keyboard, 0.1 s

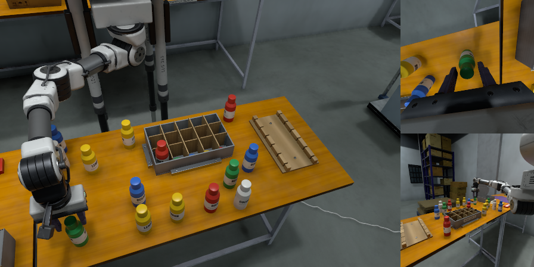R -281 717 337, 0 100 0, -94 0 -34, 48. Base. Camera 824, 5 73 68, 100 -6 0

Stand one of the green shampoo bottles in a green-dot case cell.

> x26
